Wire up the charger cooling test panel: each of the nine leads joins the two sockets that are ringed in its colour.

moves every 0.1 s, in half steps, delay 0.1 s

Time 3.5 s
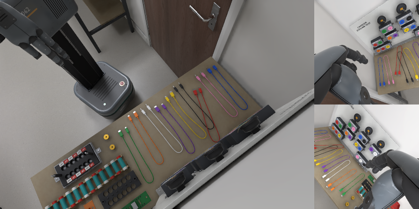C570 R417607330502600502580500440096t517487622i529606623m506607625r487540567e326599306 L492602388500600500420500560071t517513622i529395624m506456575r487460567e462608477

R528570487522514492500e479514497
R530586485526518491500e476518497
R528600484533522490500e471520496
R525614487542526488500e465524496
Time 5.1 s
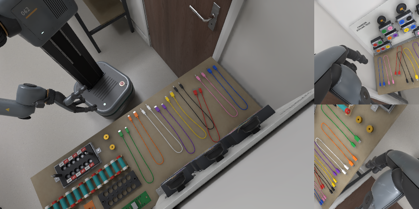C570 R410690323593512536503592461096t517487622i529606623m506607625r487540567e293614312 L492602388500600500420500560071t517513622i529395624m506456575r487460567e462608477

R431536477541564489500
R434530480535558492500e469500526
R442524484529550494500e475504523
R453516488519540494500 L500500500
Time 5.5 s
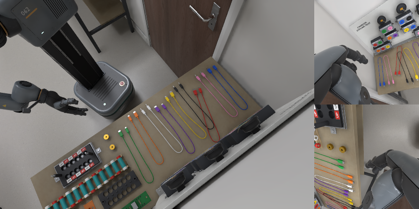C570 R396697317600501491498600491096t517487622i529606623m506607625r487540567e285614318 L492602388500600500420500560071t517513622i529395624m506456575r487460567e462608477

R464514491513528497500
R479508494509518498500
R493502498
hold
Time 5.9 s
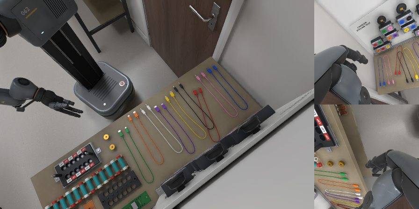C570 R389699314596500473500600500096t517487622i529606623m506607625r487540567e283614320 L492603388500600500420500560071t517513622i529395624m506456575r487460567e462607477

hold
L500500500
L498510491502502499500
L494540471506510495500
L482584442511520491500e516534479
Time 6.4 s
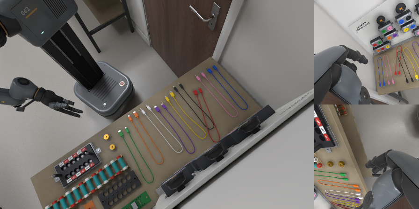C570 R389699314596500473500600500096t517487622i529606623m506607625r487540567e283614320 L492604387501600501421501561071t517513622i529395624m506456575r487460567e463608477

L463628416514532488500e524558467
L433662399512544487500e526576460
L398680398508556488500e522592458
L360678412502564493500e516604463
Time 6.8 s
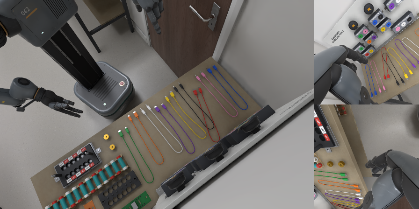C570 R390699314596500473500600500096t517487622i529606623m506607625r487540567e283614320 L481634368512599508440500580071t517513622i529395623m506456575r487460567e467619470

L328660430493568498500e505610469
L314628453487566503500e496610474
L322588475482558507500e489600483
L348554490481546511500e485582492
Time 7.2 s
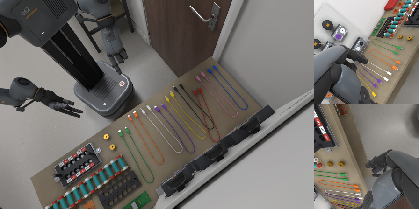C570 R389699314596500473500600500096t517487622i529606623m506607625r487540567e282614321 L445665355514599496485506599071t517513622i529395623m506456575r487460567e469642462

L391526498485530510500e488556495
L443510501490516506500e492530499
Le496512501
L498500501
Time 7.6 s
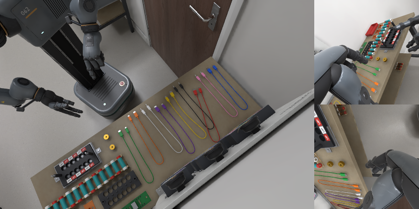C570 R389699314596500473500600500096t517487622i529606623m506607625r487540567e283614320 L425670354507598484504516599071t517513622i529395623m506456575r487460567e466654460

hold
hold
L500500500e496512495
Le483546486
Le468578477
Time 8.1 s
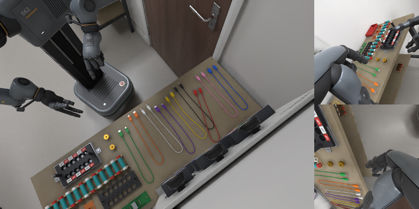C570 R389699314596500473500600500096t517487622i529606623m506607625r487540567e282614320 L425670354507598484504516599071t517513622i529395623m506456575r487460567e466656460

Le458588472
L500502500e453584469
L497502500502500499500e446580464
L497500500e439574462
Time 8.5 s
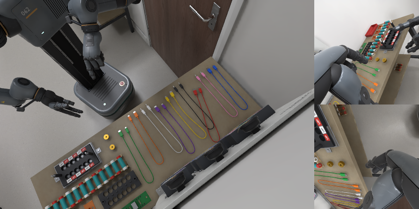C570 R389699314596500473500600500096t517487622i529606623m506607625r487540567e282614320 L425670354507598484503516599071t517513622i529395623m506456575r487460567e457674455

Le434568462
Le428562461
Le424556460
Le428544461
